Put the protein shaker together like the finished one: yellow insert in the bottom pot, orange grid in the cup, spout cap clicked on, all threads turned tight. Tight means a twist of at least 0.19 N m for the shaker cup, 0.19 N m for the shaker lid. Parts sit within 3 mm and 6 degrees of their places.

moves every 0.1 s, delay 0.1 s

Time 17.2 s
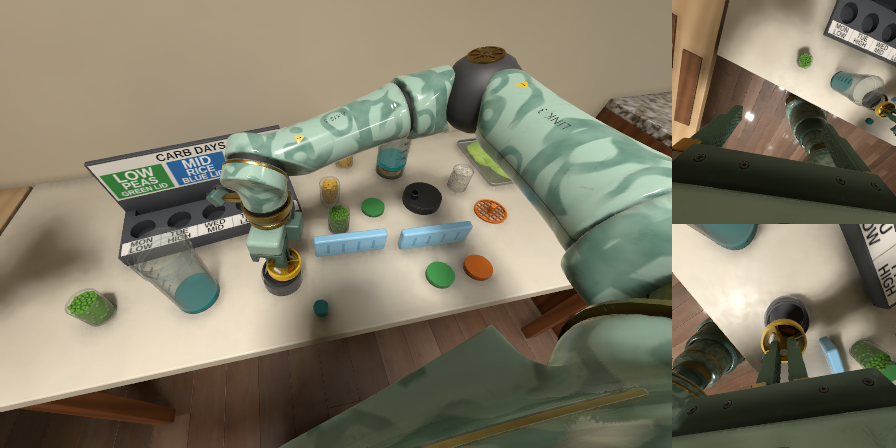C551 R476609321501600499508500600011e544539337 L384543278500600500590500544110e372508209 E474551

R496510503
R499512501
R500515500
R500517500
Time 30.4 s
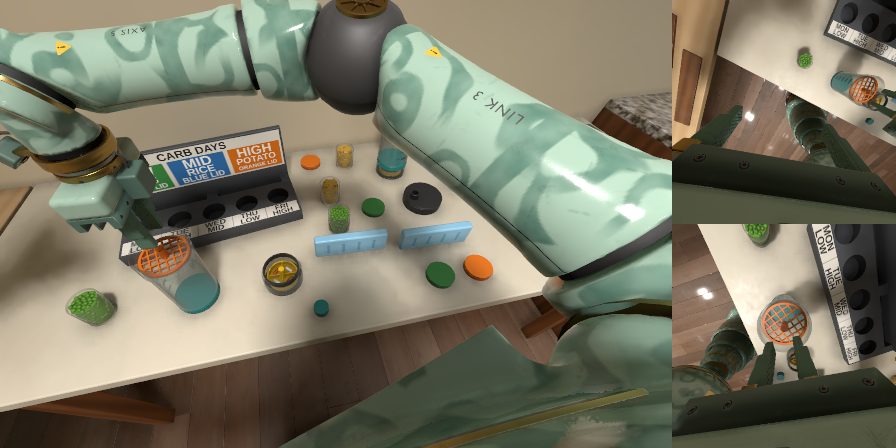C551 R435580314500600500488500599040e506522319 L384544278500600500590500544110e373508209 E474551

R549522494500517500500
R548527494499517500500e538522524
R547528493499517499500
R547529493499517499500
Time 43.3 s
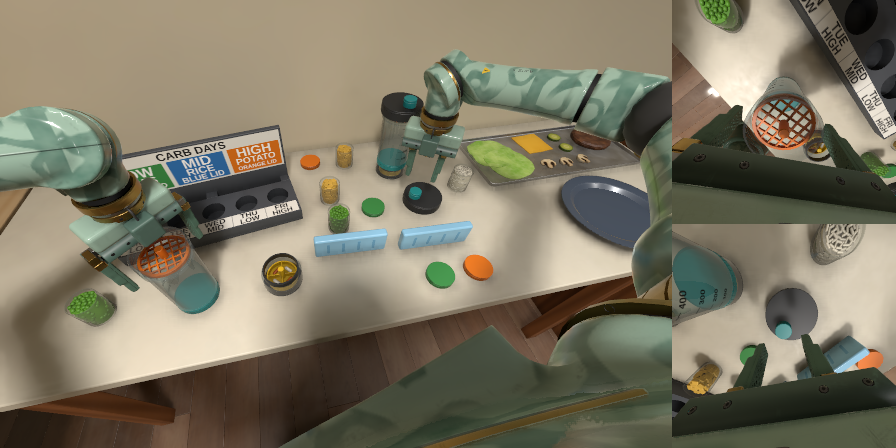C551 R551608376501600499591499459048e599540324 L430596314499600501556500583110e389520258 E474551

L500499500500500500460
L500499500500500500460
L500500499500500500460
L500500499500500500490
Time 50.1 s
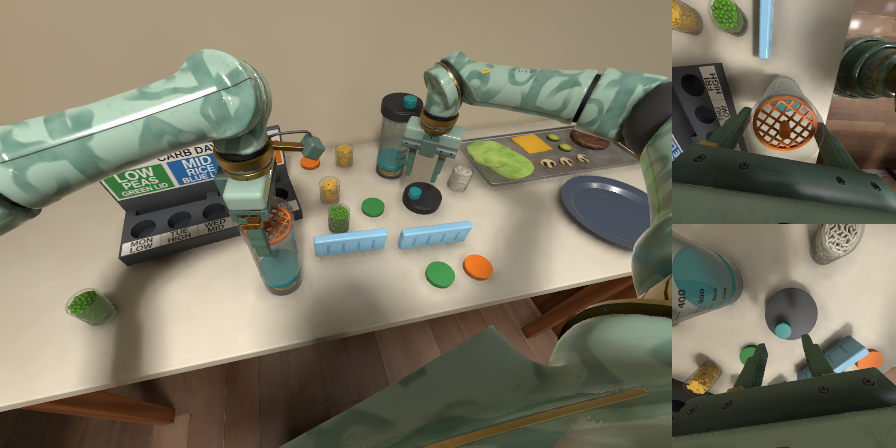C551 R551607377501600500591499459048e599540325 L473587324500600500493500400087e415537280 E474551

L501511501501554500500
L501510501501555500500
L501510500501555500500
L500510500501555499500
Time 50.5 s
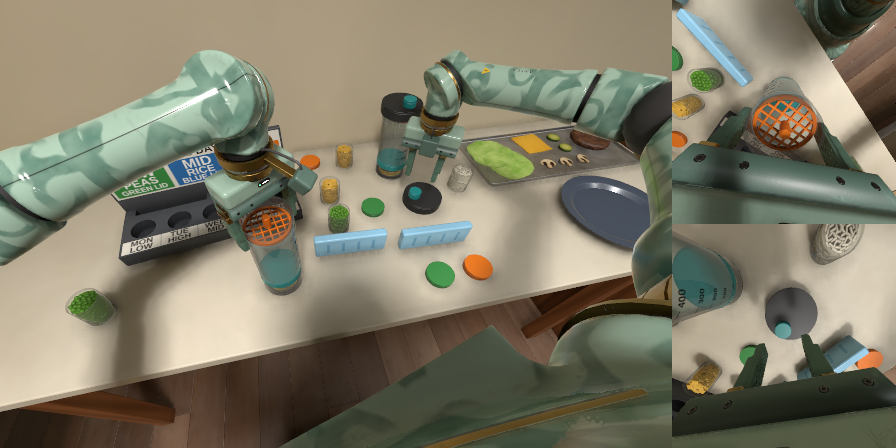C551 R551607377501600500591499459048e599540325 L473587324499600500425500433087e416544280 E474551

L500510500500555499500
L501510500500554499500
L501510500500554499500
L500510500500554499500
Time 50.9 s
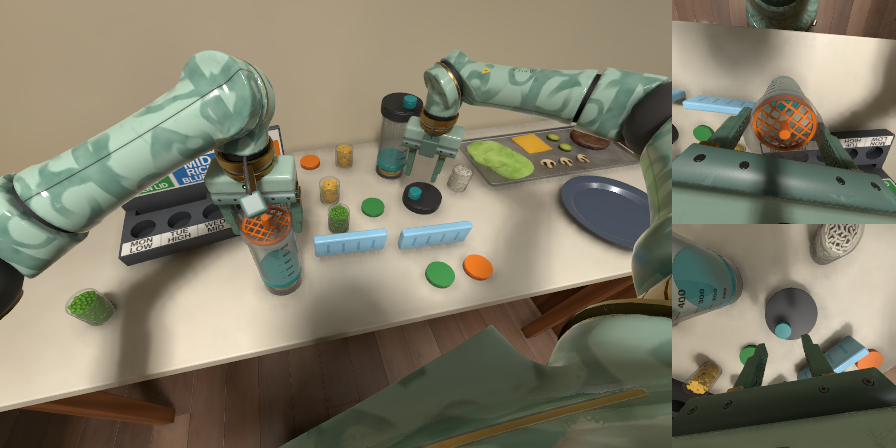C551 R551607377501600500591499459048e599540325 L473588324499600500400499505087e418550279 E474551

L500510500500555499500
L500510500500554499500
L500510500500546499500
L500511500500535499522
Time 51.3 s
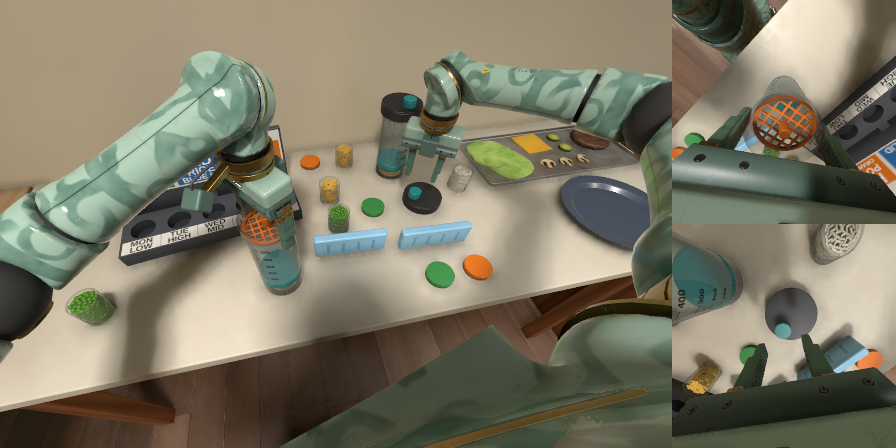C551 R551607377501600500591499459048e599540325 L472588324499600500431499573087e421556279 E474551

L501511500500521500500
hold
L500498499
L499494499501498499500
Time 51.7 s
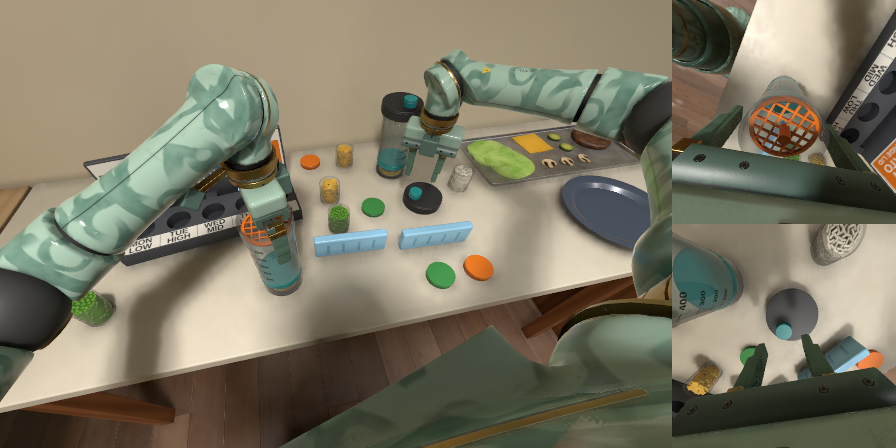C551 R551608376501600499591499459048e599540324 L473591323499600500452500588109e423561277 E474551

L500493500500487499500
L500493500500474500500
L500494499500460500500
L500495499500451500500
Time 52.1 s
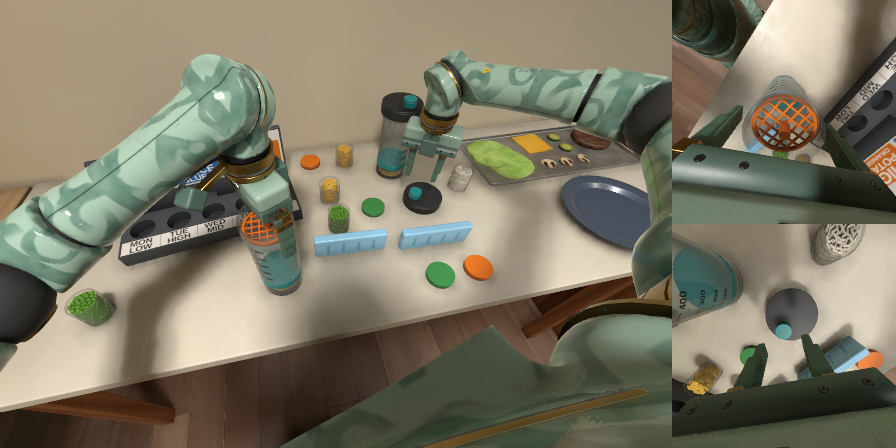C551 R551608376501600499591499459048e599540324 L473588323500600500431499573109e421557278 E474551

L499497499500447500500
L500499500500446500500
L500499500500446500500
L500499500500447500500
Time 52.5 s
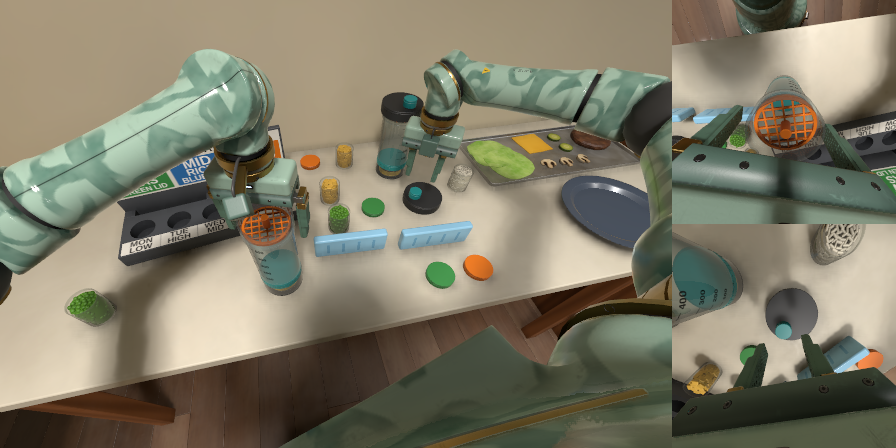C551 R551608376501600499591499459048e599540324 L473587323500600501400500505109e417548279 E474551

L500499499500447499500
L500500499500447499500
L500500499500446500500
L500500499500446500500
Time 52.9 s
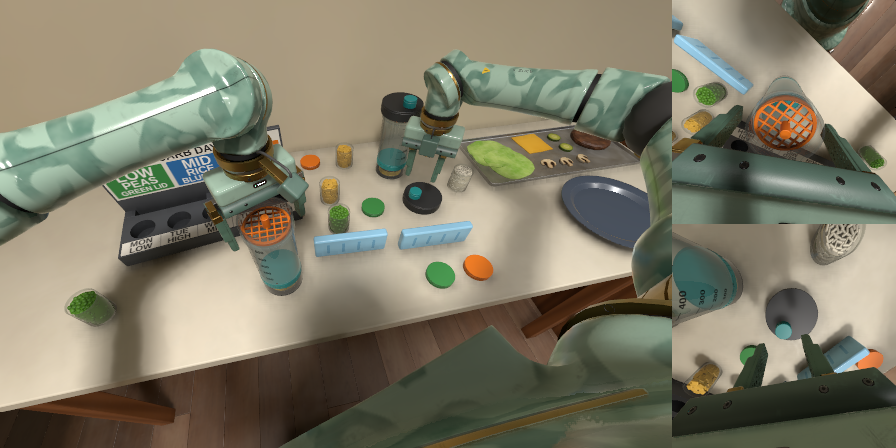C551 R551608376501600499591499459048e599540324 L473587323500600501425500434109e415540279 E474551

L500499499500446500500
L499499499499447500500
L500500500499447500500
L500500500500446500500
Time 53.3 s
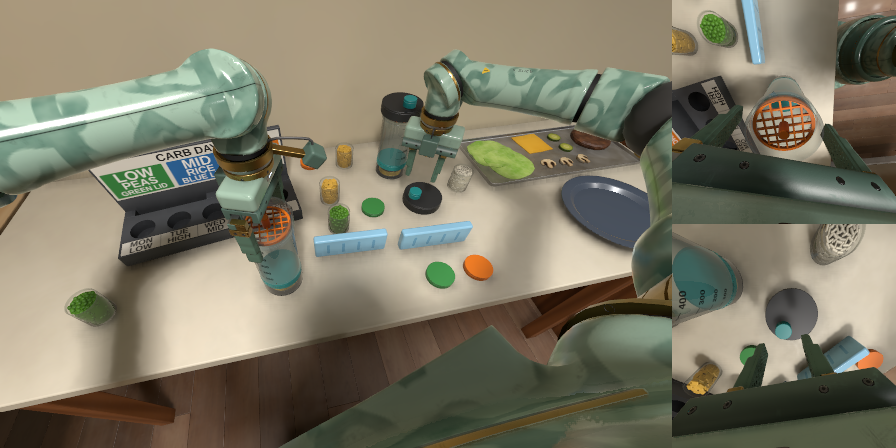C551 R551608376501600499591499459048e599540324 L473587323499600500494500400109e415531279 E474551

L500499499500446500500
L500499499500448500500
L500500499500455500500
L500500500500465500460
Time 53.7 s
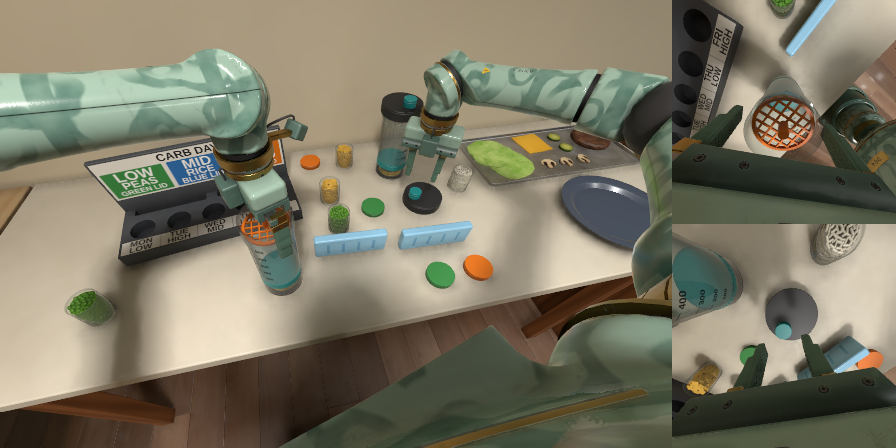C551 R551608376501600499591499459048e599540324 L473587323499600500564501423109e416523279 E474551

L500499499500480500460
L500499499500493500460
hold
L500500500500501500460
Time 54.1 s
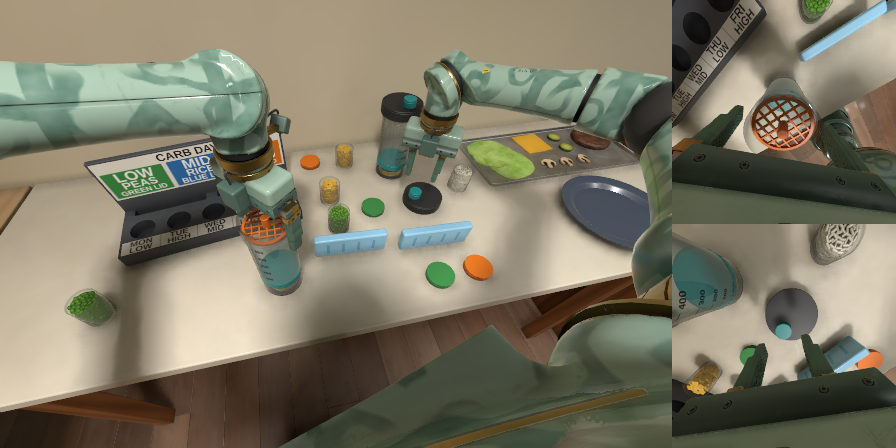C551 R551608376501600499591499459048e599540324 L473587323500600500581501442092e417519278 E474551

L500500500500501500490
L500502500500500500490
L500505499500500500490
L500508499
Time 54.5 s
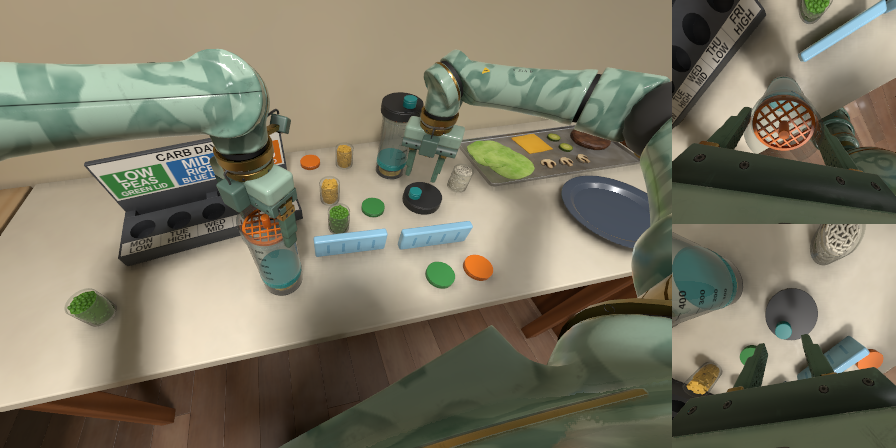C551 R551608377501600499591499459048e599540324 L473587324500600500581500442087e417520278 E474551

L500509499
L500510500
L500511500
L500511499500502500500
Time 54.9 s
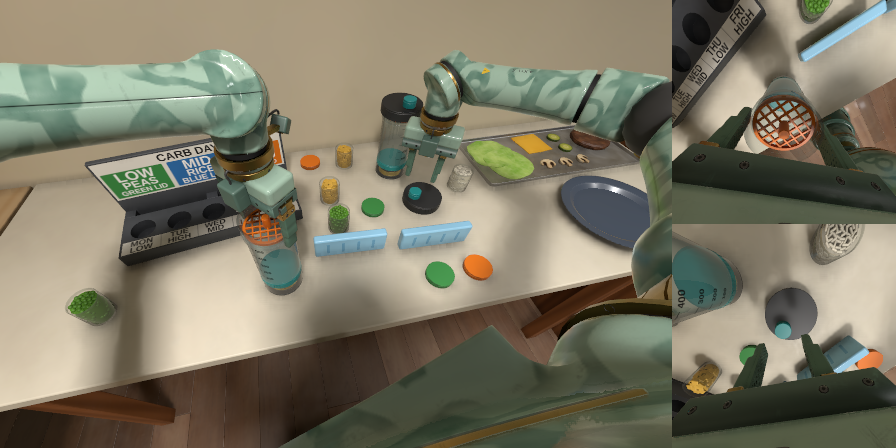C551 R551608377501600500591499459048e599540325 L473587324500600500581501441087e417520279 E474551

L500511499500513500500
L500511500500527499500
L500511500500540499500
L500511499500549500500
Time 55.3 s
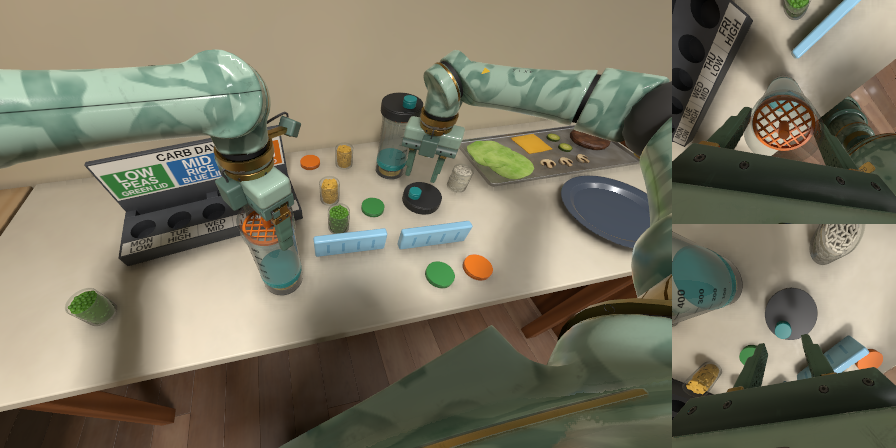C551 R551608377501600500591499459048e599540325 L473587324500600500564500423087e417522279 E474551

L500511499500554500500
L500510500500555500500
L500510500500555500500
L500511500500554500500
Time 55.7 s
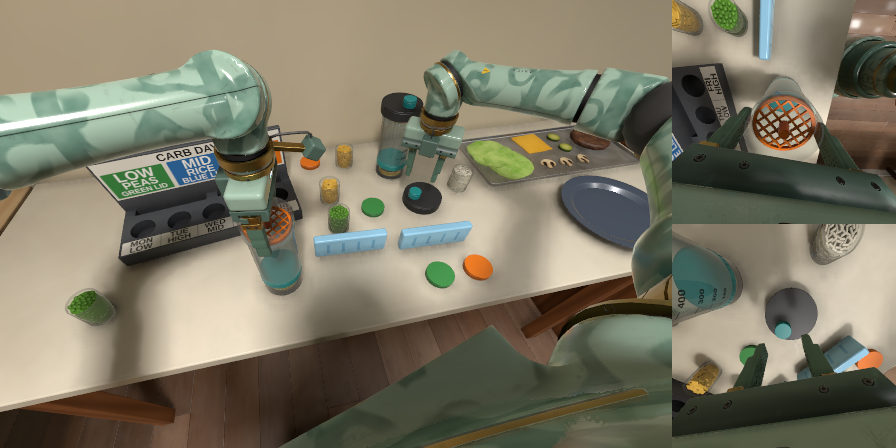C551 R551608377501600500591499459048e599540325 L473587324500600500493500400087e415529279 E474551

L500511500500554500500
L500510500500555499500
L500510500500555499500
L500511500500555499500
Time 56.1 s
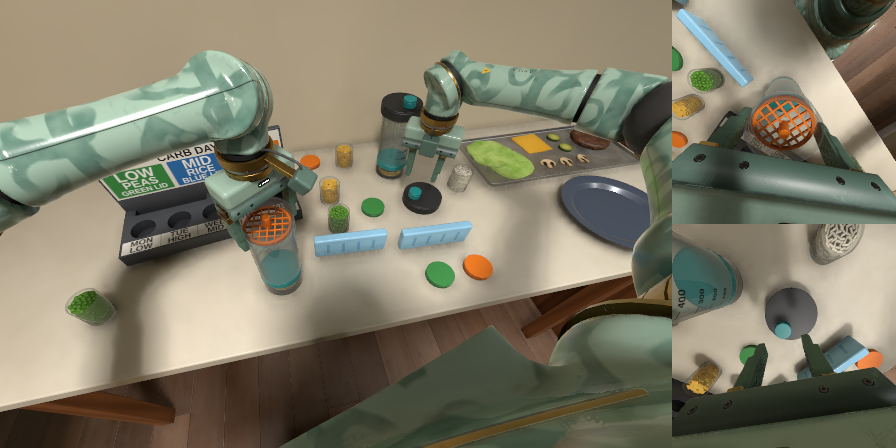C551 R551607377501600500591499459048e599540325 L473587324500600500425500434087e415537280 E474551

L500510500501554499500
L500510500501555499500
L500511500500555499500
L500500501500498500500
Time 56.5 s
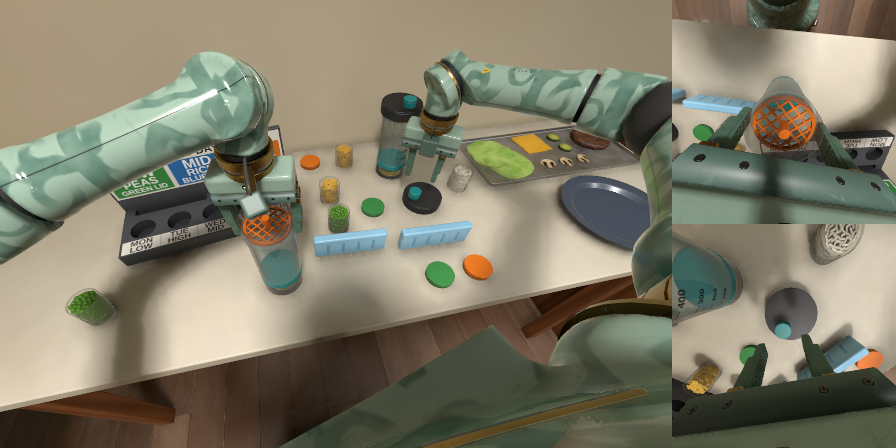C551 R551607377501600500591499459048e599540325 L473588324500600500400500504087e416543280 E474551

hold
hold
hold
hold
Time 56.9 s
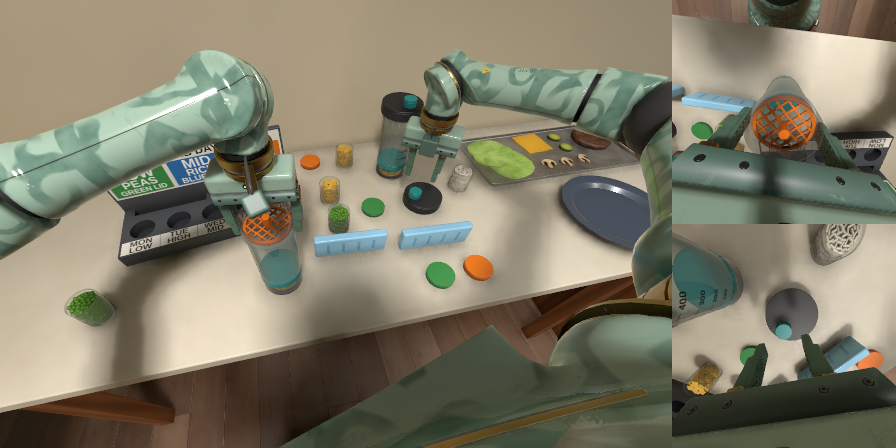C551 R551607376501600499591499459048e599540324 L473587324500600501400500492087e416542279 E474551

L500500499499500500523
hold
L500500499500500500500
hold
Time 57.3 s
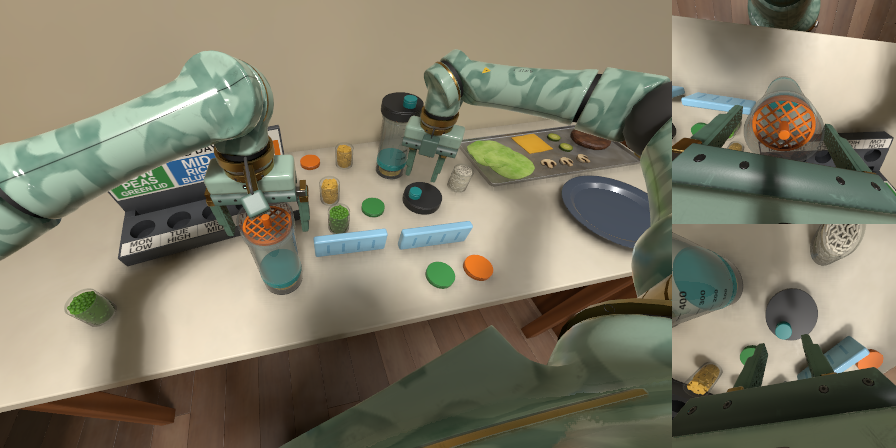C551 R551608376501600499591499459048e599540324 L473588324500600500400500492110e416543279 E474551

R500500499500500500540
R502501500500498500540 L500494500
R506502501500494500540 L500486500
R512504502500489500522 L500472499
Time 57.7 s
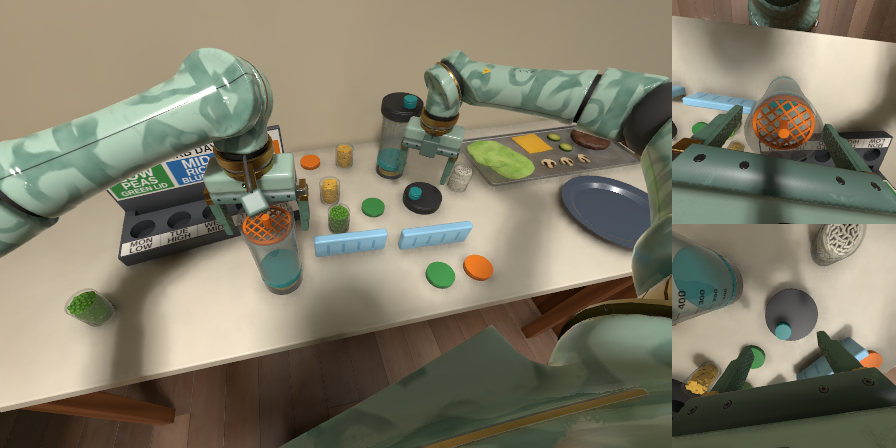C551 R552608377501600499592499461088e599540324 L473586324500600500400500492110e416542279 E474551

R518505504500484500500 L499459499
R518505504500484500500 L489455495
R513504502500488500500 L476460488
R506502500500494500500 L463475481
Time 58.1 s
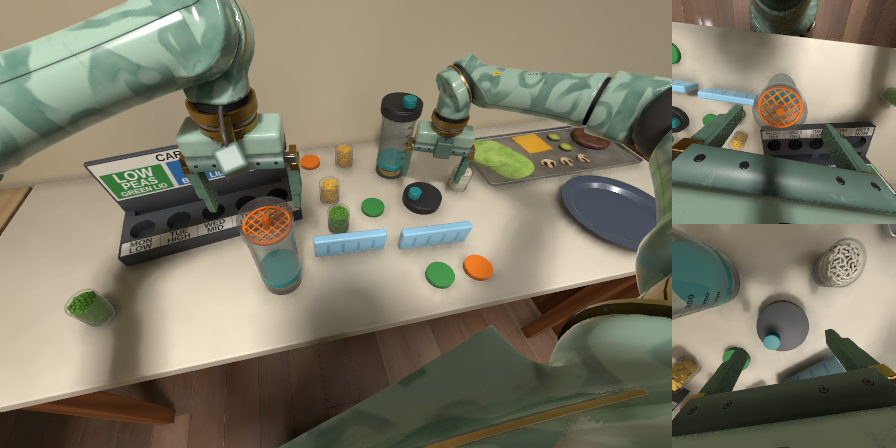C551 R558610378501600499598499480110e600540323 L469570322500600501400500493110e414531279 E474551

R501500500 L454490477e461498477
L451499476
L450502475
L450503475
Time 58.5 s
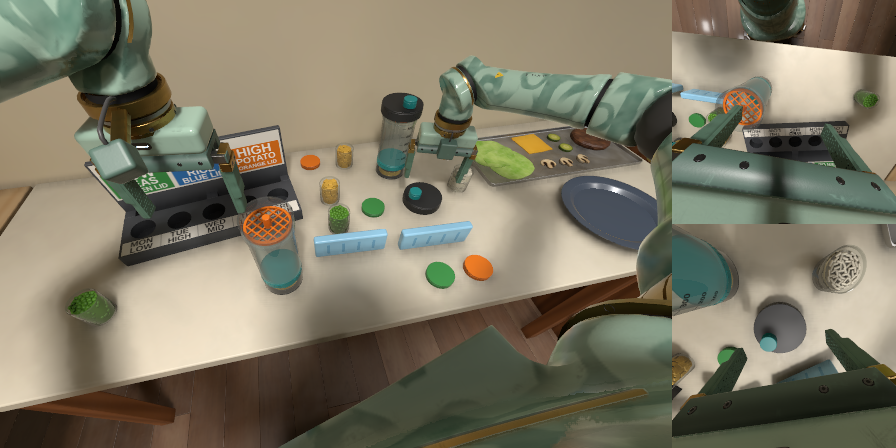C551 R559611378501600499599499483110e601541322 L451566314500600501400500493110e399528269 E474551

L450503474
L450503474
L450503475
L451503476
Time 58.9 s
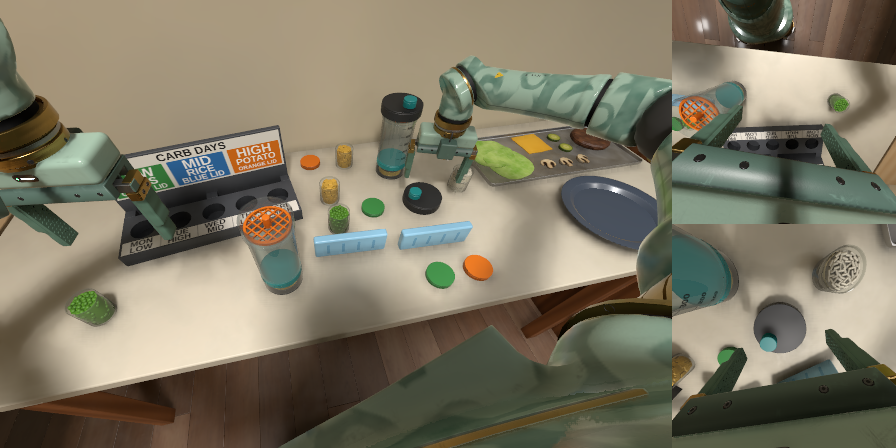C551 R559611378501600499599499483110e601541322 L431567303500600501400500493110e383530254 E474551

L453503476
L462502480
L473501486
L486501493
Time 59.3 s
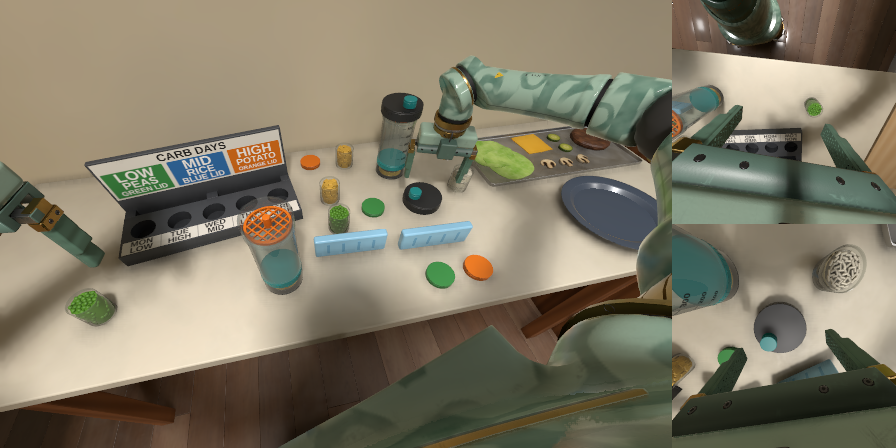C551 R559610378501600499599499483110e602541323 L413568295500600501400500493110e374532238 E474551

R501500500
hold
hold
R496514500
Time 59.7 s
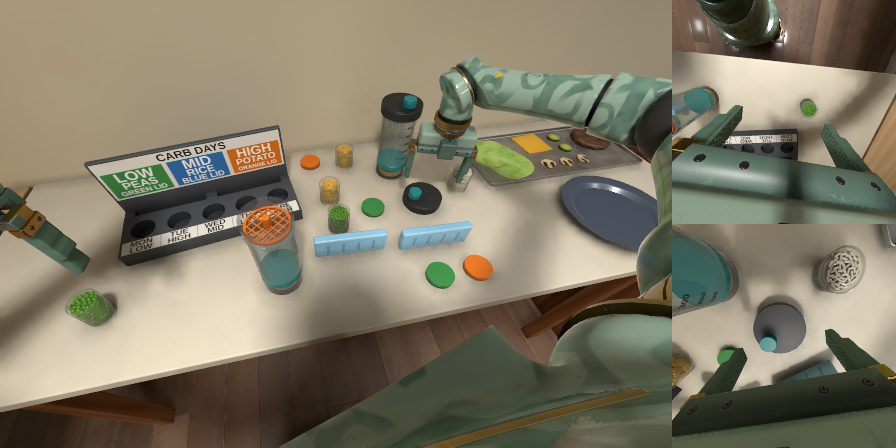C551 R559611378501600499599499483110e601541322 L411568294500600500400500493110e373533235 E474551

R493528500
R495535500
R498532500
R500526500 L500499499
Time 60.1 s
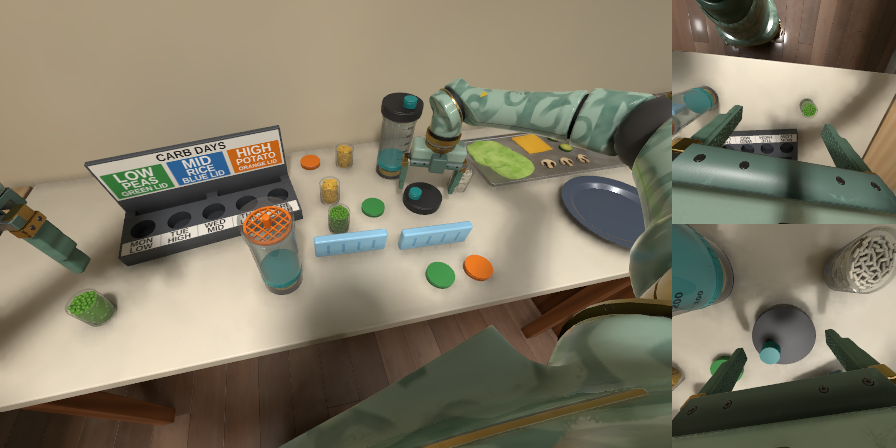C551 R558622379501600499599499483110e599544324 L411568294500600500400500493110e373533235 E474551

R500519499
R501512499
R500506499
R500502500
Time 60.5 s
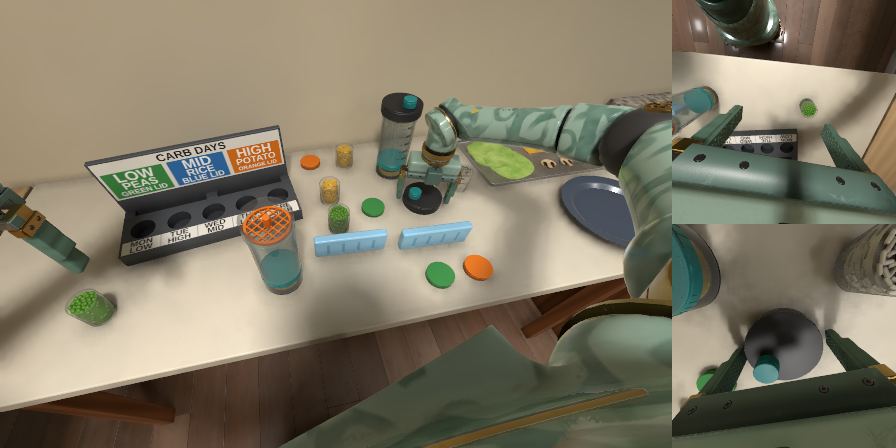C551 R558629378501600499599499483110e597548324 L411568294500600500400500493110e373533235 E474551

hold
hold
R500500500500500500460
R500500500500500500460
R500499499500500500460
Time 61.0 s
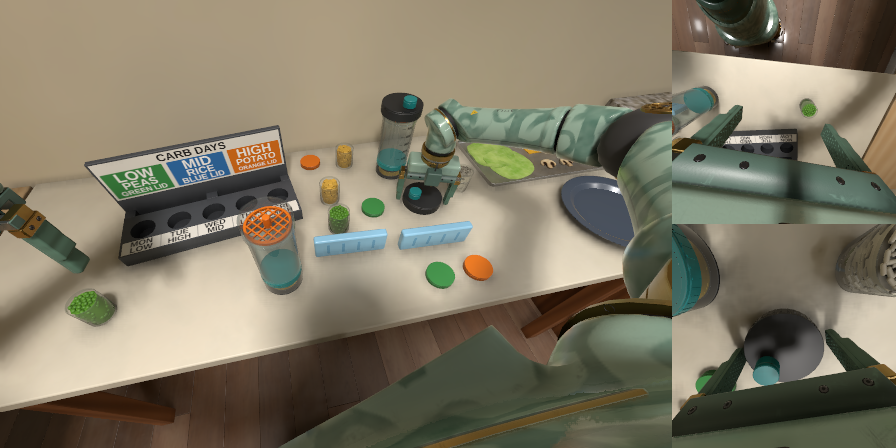C551 R558629379501600499599499483106e597548325 L411568294500600500400500493110e373533235 E474551

R500499499500500500490
R500499500500500500490
R500499500500500500490
hold
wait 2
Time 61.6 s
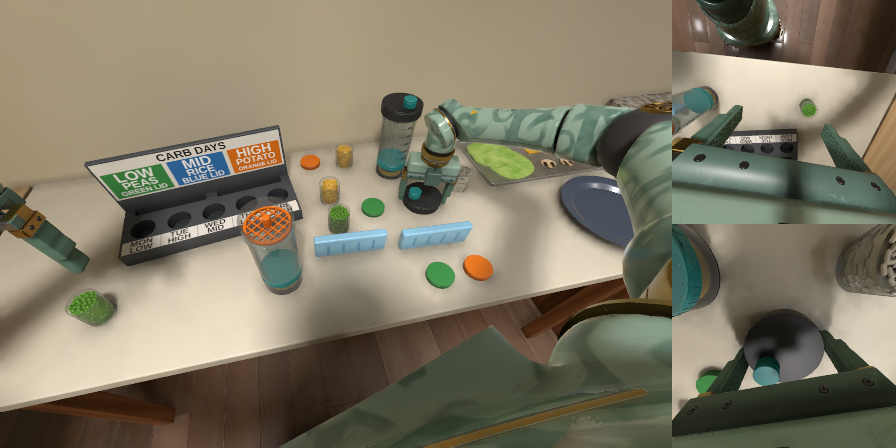C551 R558629379501600499599499483096e597548325 L411568294500600500400500493110e373533235 E474551

hold
R500492500
R501481499
R501465499
R500453499
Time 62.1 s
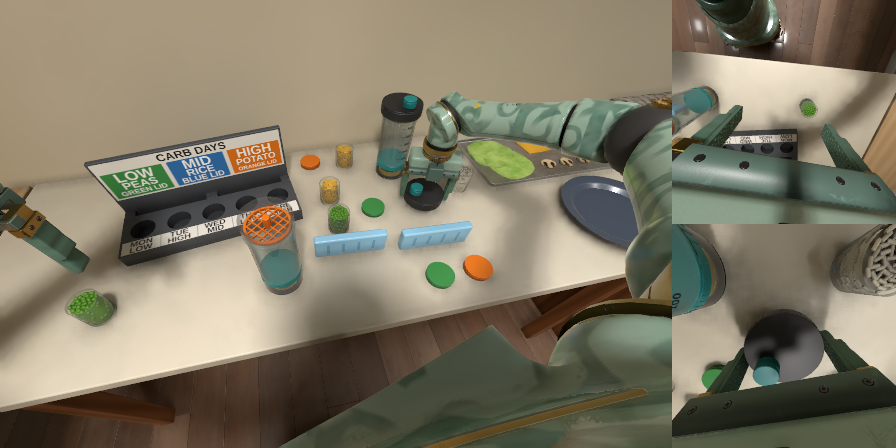C551 R558624378501600499599499483096e598547324 L411568294500600500400500493110e373533235 E474551

R500446500
R500443500
R499443499500499500500
R498443498500497499500
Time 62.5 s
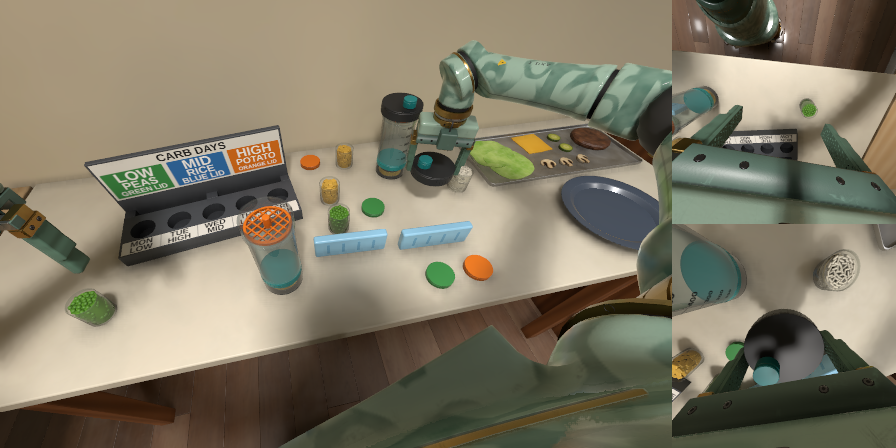C551 R558602379501600500599499483096e601539323 L411568294500600500400500493110e373533235 E474551

R492444494500491499500
R484447490499484500500
R475455484499475500500
R468464479499467500500
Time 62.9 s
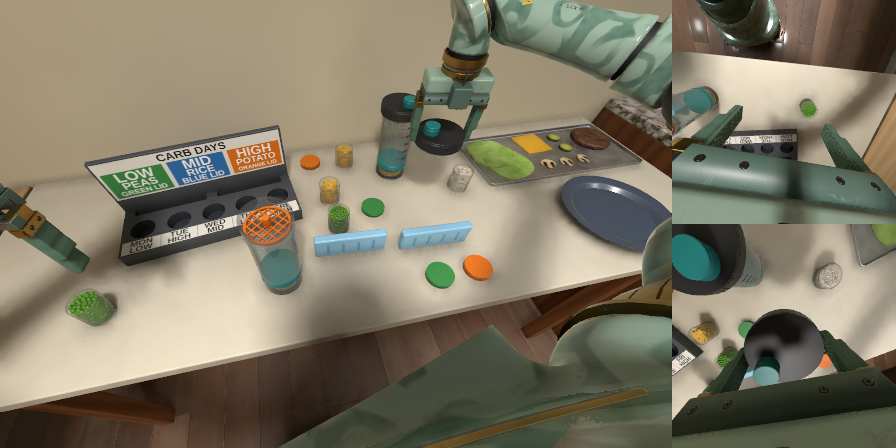C551 R553580376501600500600499500096e601531322 L411568294500600500400500493110e373533235 E474551

R464476476499462500500
R463486475499461500500e487487507 Le500499500
R462493475500461500500 Le500504501
R462497476500461500500
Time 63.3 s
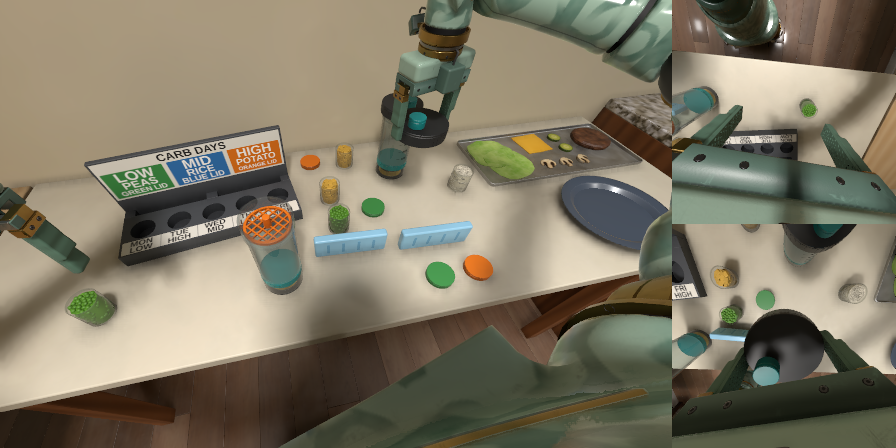C551 R538571366501600500586499552096e597525325 L411568294500600500400500493110e373532235 E474551

R462499476499461500500
R462500475499461501500
R463500475499461501500
R463500475500460501500
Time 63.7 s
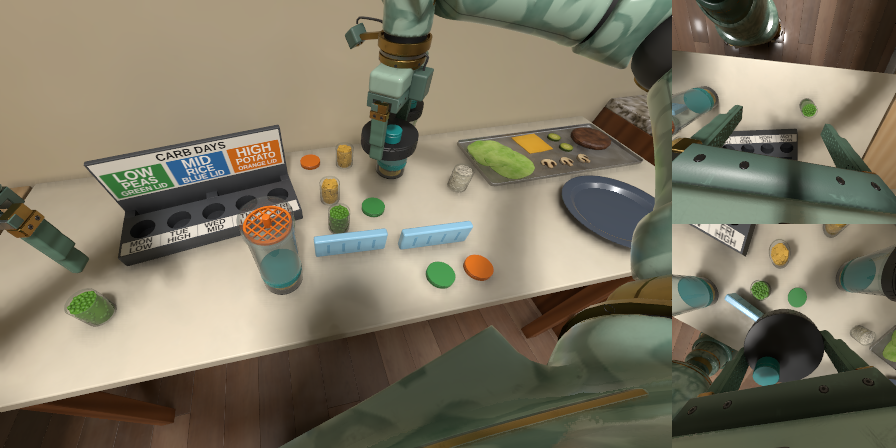C551 R522570356501600500544500590096e589522329 L411567294500600500400500493110e373533235 E474551

R462500475500461500500
R462501475499461500500
R463501475499461500500
R463500476500461501500
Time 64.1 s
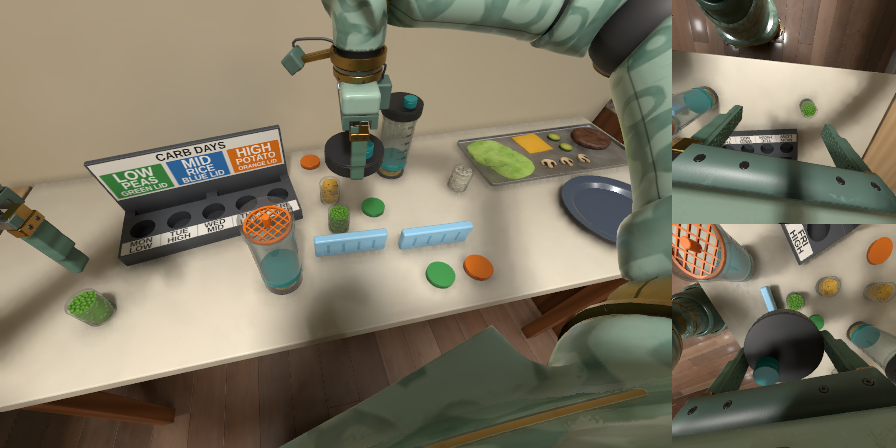C551 R507571346502600500488501599096e578520333 L411567294500600500400500493110e373533235 E474551

R463500475500461501500
R463500475499461501500
R463500476499462500500
R466500478500464500500
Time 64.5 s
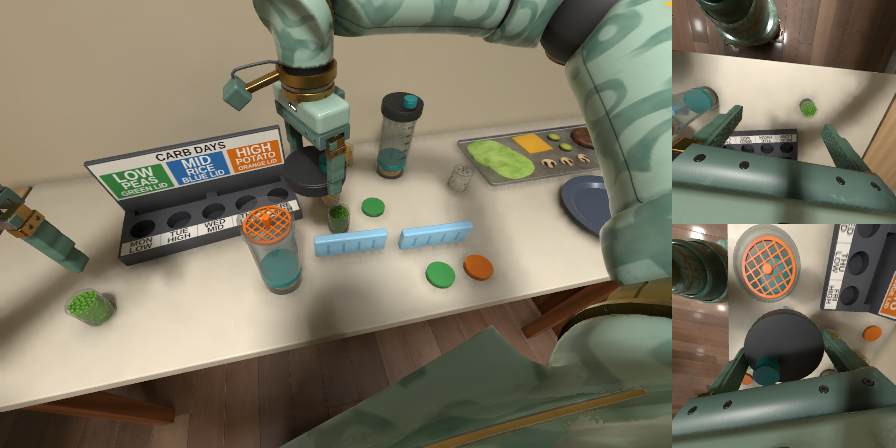C551 R491571336501600500436501577096e564517335 L411567294500600500400500493110e373533235 E474551

R474500483500473500500
R483499488500482501500
R492499494500491501500
hold
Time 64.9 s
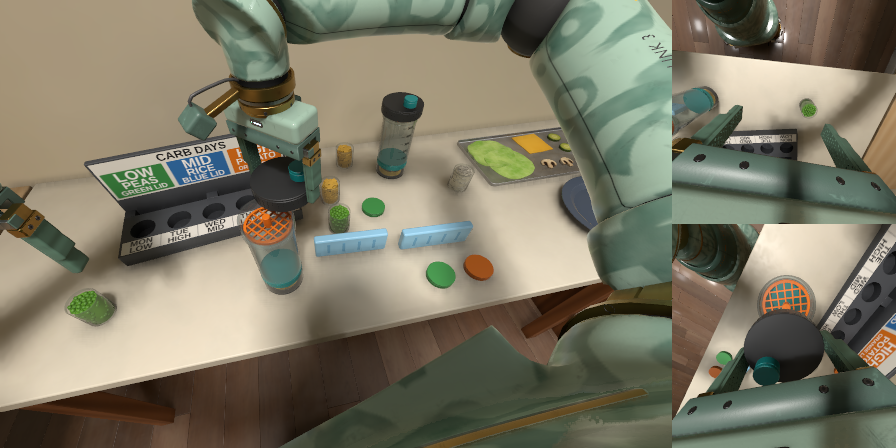C551 R481571330501600500413501550096e553515335 L411567294500600500400500493110e373533235 E474551

hold
hold
R491504491
R482507483
R481509482
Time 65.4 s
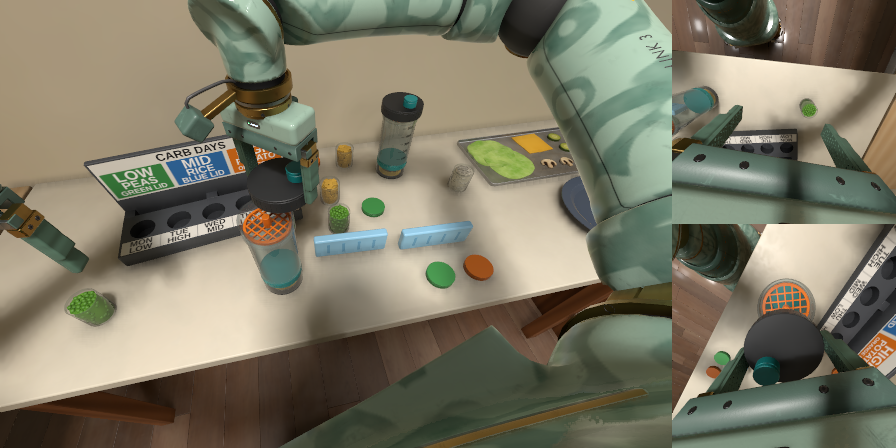C551 R479572329501600500413501549096e551516335 L411567294500600500400500493110e372533235 E474551

R486509487
R494511493
R498513498
R500514499
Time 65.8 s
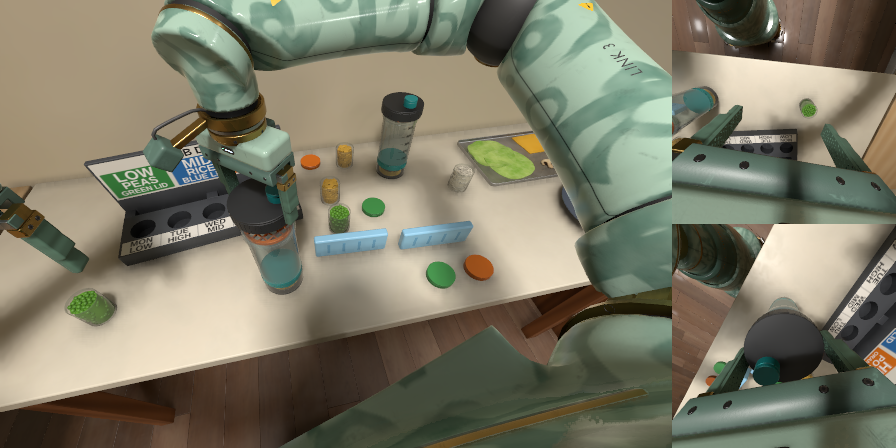C551 R473576323501600500413501549096e544518335 L411567294500600500400500493110e373533235 E474551

R500514499
R501511500
R501509500
hold
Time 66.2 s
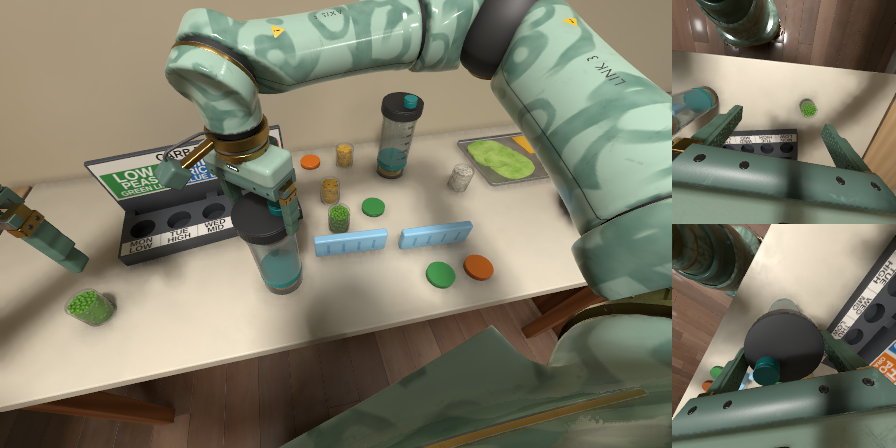C551 R473582323501600500413501549096e544521336 L411567294500600500400500493110e373533235 E474551

hold
hold
R500502500499502500500 L500500500
R500504500499514500500
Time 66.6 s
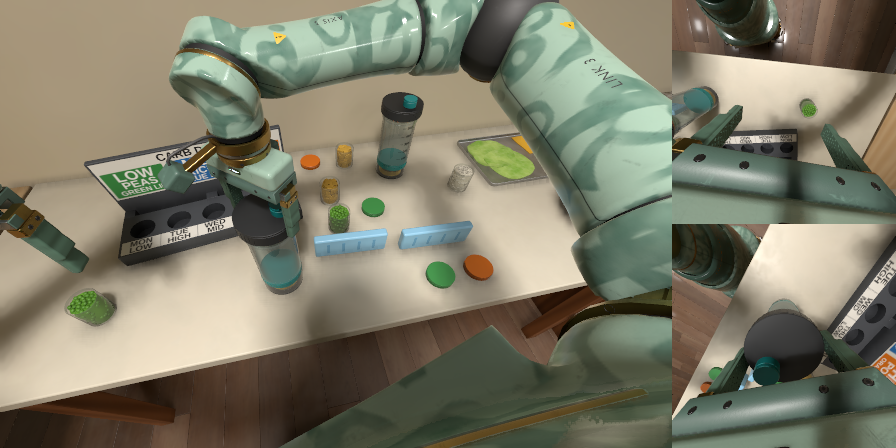C551 R473582323500600500413500549096e544522336 L411568294500600500400500493110e373533235 E474551

R501507499500528500500
R501509499500542500500
R500509500499551500500
R500510500499556500500
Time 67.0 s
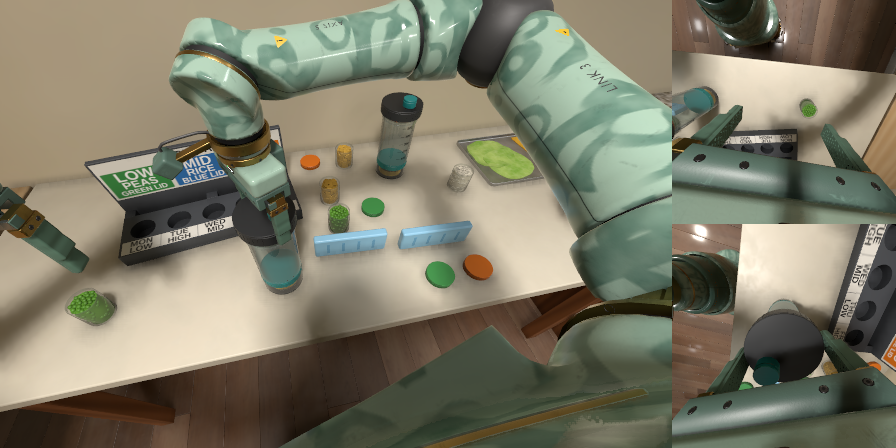C551 R473583324500600500443500582096e544524337 L411568294500600501400500493110e373533236 E474551

R501510500499558500500
R501511500499558500500
R501511500499557500500
R501511500499557500500
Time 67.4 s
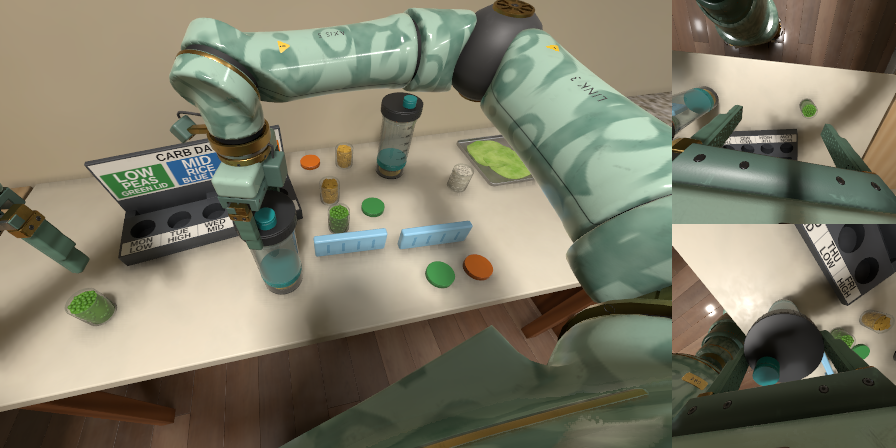C551 R473583324500600500522500598096e544528337 L411568294500600501400500493110e373533236 E474551

R501510499499558500500
R501510499499558500500
R500511499499557500500
R500511500499557500500
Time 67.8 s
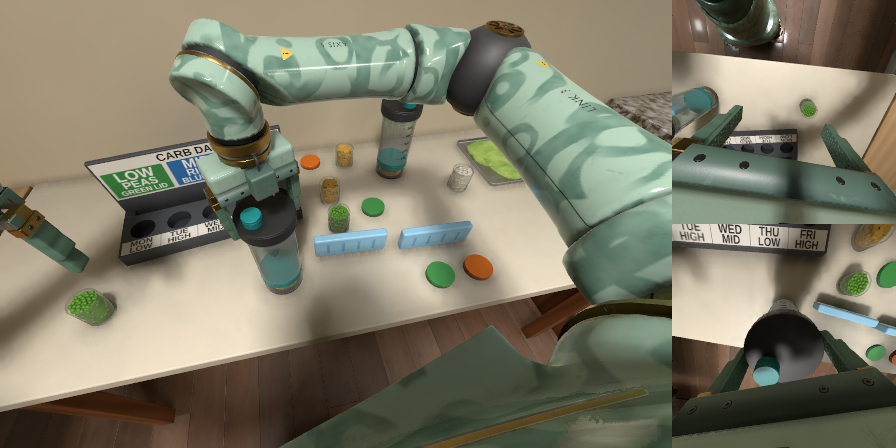C551 R473583324501600501586499551096e543532338 L411568294500600500400500493110e373533235 E474551

R500511500499558500500
R500511500499558501500
R500510499499557501500
R500511500499557501500
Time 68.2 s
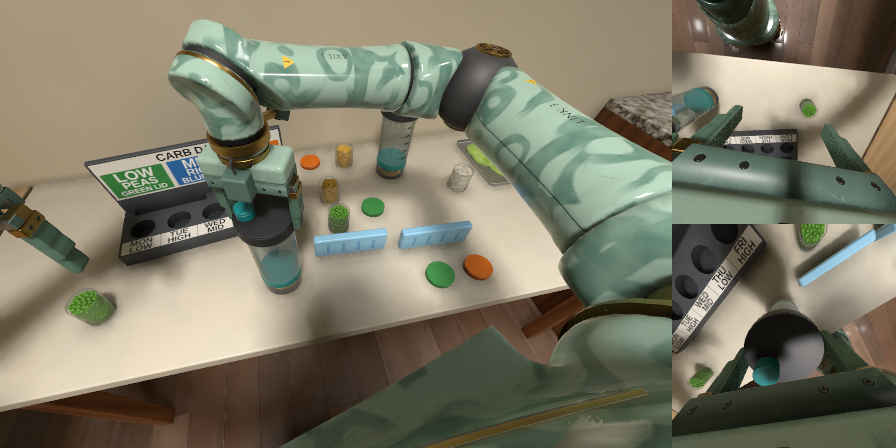C551 R473583324501600500596499471096e543538338 L411567294500600501400500493110e372533236 E474551

R500510500499557500500
R500510500500558500500
R500511500500556500500
R500511500500548500500
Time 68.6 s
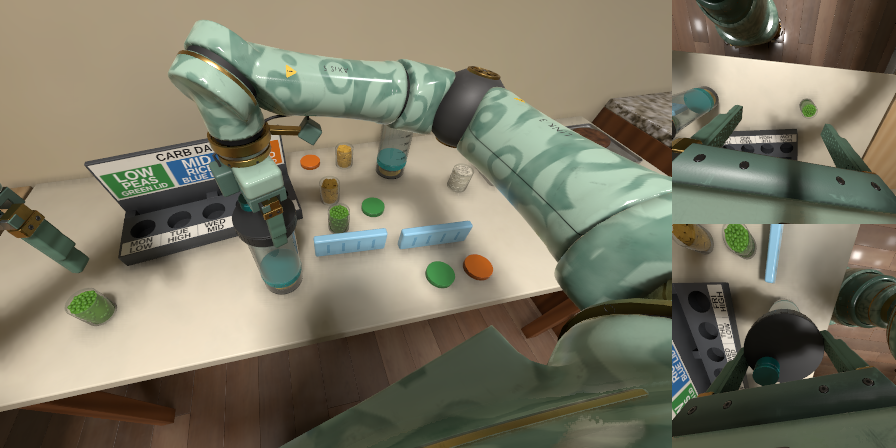C551 R473583324501600500544500410096e542543337 L411567294500600501400500493110e373533236 E474551

R500511500500538500514
R500510500500522500500
R500503500500509501500
R501496499
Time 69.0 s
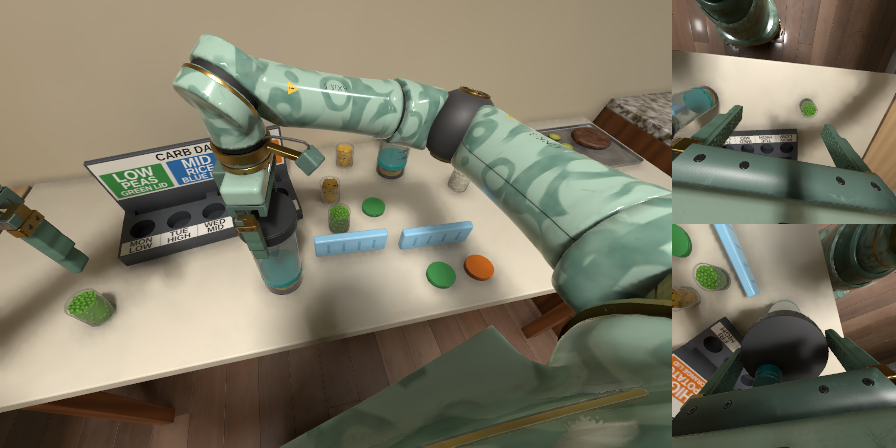C551 R473586323501600500501500400110e541549335 L411567294500600500400500493110e373533235 E474551

R501493499500498500500
R500492500500486500500
R500494500500472500500
R500496500500459500500
